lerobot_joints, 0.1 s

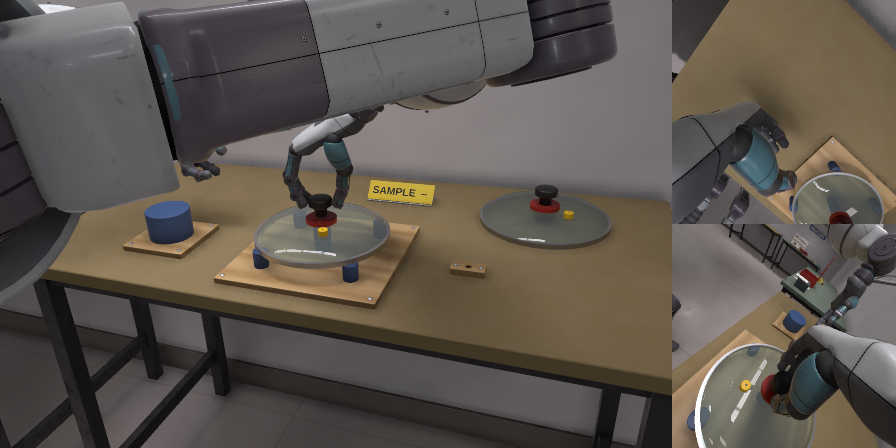R joints -55 131 68 90 131 -54 -69, 739 -189 121, 1 1 -100, -3 100 1, 43, tips 21 26 153, 34 90 155, 9 90 155. L joints 117 36 -96 80 107 -75 116, 811 69 153, -22 -79 -57, -15 -55 82, 43, tips 21 -27 153, 30 -89 155, 6 -90 154. Torso joints 431. Camera -171 -568 525, 85 33 -42, 34 -94 -5
{"right_j1.pos": -54.6, "right_j2.pos": 131.2, "right_j3.pos": 67.8, "right_j4.pos": 90.2, "right_j5.pos": 131.2, "right_j6.pos": -53.9, "right_j7.pos": -68.6, "right_grip.pos": 36, "right_thumb_x.pos": 21.5, "right_thumb_y.pos": 26.3, "right_thumb_z.pos": 153.2, "right_index_x.pos": 34.0, "right_index_y.pos": 89.5, "right_index_z.pos": 154.6, "right_middle_x.pos": 8.9, "right_middle_y.pos": 89.6, "right_middle_z.pos": 154.8, "left_j1.pos": 117.0, "left_j2.pos": 36.3, "left_j3.pos": -95.8, "left_j4.pos": 80.3, "left_j5.pos": 106.9, "left_j6.pos": -75.2, "left_j7.pos": 115.7, "left_grip.pos": 36, "left_thumb_x.pos": 21.4, "left_thumb_y.pos": -26.6, "left_thumb_z.pos": 153.2, "left_index_x.pos": 30.0, "left_index_y.pos": -89.4, "left_index_z.pos": 154.5, "left_middle_x.pos": 5.6, "left_middle_y.pos": -90.1, "left_middle_z.pos": 154.5, "t1.pos": 431.1}

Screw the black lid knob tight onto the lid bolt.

{"right_j1.pos": -55.1, "right_j2.pos": 132.1, "right_j3.pos": 68.4, "right_j4.pos": 88.7, "right_j5.pos": 132.2, "right_j6.pos": -57.0, "right_j7.pos": -72.2, "right_grip.pos": 36, "right_thumb_x.pos": 21.2, "right_thumb_y.pos": 26.3, "right_thumb_z.pos": 153.2, "right_index_x.pos": 34.0, "right_index_y.pos": 89.5, "right_index_z.pos": 154.5, "right_middle_x.pos": 8.8, "right_middle_y.pos": 89.0, "right_middle_z.pos": 154.6, "left_j1.pos": 117.1, "left_j2.pos": 36.3, "left_j3.pos": -95.8, "left_j4.pos": 80.5, "left_j5.pos": 106.9, "left_j6.pos": -75.2, "left_j7.pos": 115.8, "left_grip.pos": 36, "left_thumb_x.pos": 21.6, "left_thumb_y.pos": -27.1, "left_thumb_z.pos": 153.3, "left_index_x.pos": 30.0, "left_index_y.pos": -89.3, "left_index_z.pos": 154.6, "left_middle_x.pos": 5.6, "left_middle_y.pos": -90.7, "left_middle_z.pos": 154.5, "t1.pos": 431.1}
